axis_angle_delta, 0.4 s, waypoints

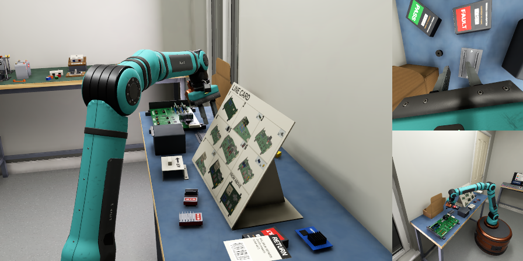R 354 725 941, 25 -7 -96, -83 -53 -18, 37. Base. Camera 399 -696 1422, -7 94 -35, 100 6 -2

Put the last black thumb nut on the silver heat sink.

position: 3.6 -0.5 -1.2; rotation: -0.04 -0.11 0.99 39.7
base: 0.0 0.0 0.0
